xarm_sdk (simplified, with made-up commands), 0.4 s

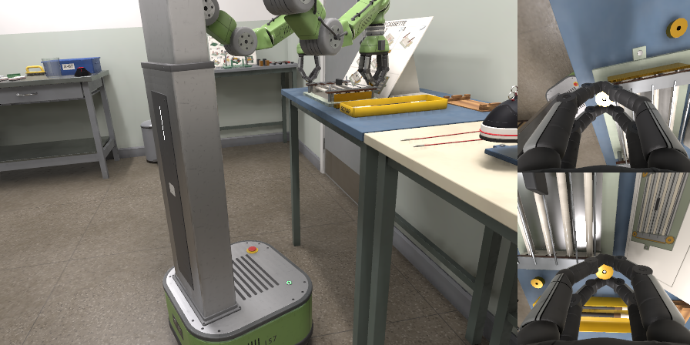R 547 -89 888, 0 0 -100, 96 -29 0, 0, tips 19 -3 146, 18 4 146, -18 6 147, -18 -1 145. L 483 182 889, 0 0 -100, 83 -56 0, 0, tips 19 2 145, 18 -5 147, -18 -1 145, -18 6 148. Base. Camera -446 -997 1055, 46 81 -35, 86 -51 -6
right.set_servo_cartesian([546.8, -88.6, 888.4, -180.0, 0.0, 72.9])
right.set_gripper_position(0)
right.move_thumb(19.0, -2.9, 146.2)
right.move_index(18.4, 4.1, 145.6)
right.move_middle(-18.4, 5.6, 147.4)
right.move_ring(-18.4, -1.2, 145.4)
left.set_servo_cartesian([483.3, 181.7, 888.7, 179.7, 0.0, 55.9])
left.set_gripper_position(0)
left.move_thumb(19.3, 2.1, 145.3)
left.move_index(18.4, -4.7, 147.4)
left.move_middle(-18.4, -1.2, 145.1)
left.move_ring(-18.4, 5.6, 147.8)
base.move(0.0, 0.0, 0.0)

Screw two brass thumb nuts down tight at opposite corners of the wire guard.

right.set_servo_cartesian([546.7, -89.2, 889.5, -180.2, -0.1, 91.3])
right.set_gripper_position(108)
right.move_thumb(18.3, -17.2, 146.7)
right.move_index(18.4, 17.0, 147.2)
right.move_middle(-18.4, 16.7, 146.8)
right.move_ring(-18.4, -16.9, 147.2)
left.set_servo_cartesian([483.9, 181.0, 890.0, 179.6, -0.2, 74.2])
left.set_gripper_position(99)
left.move_thumb(18.2, 16.4, 146.5)
left.move_index(18.4, -16.4, 146.5)
left.move_middle(-18.4, -16.6, 146.3)
left.move_ring(-18.4, 16.4, 146.7)
base.move(0.1, 0.0, 0.0)
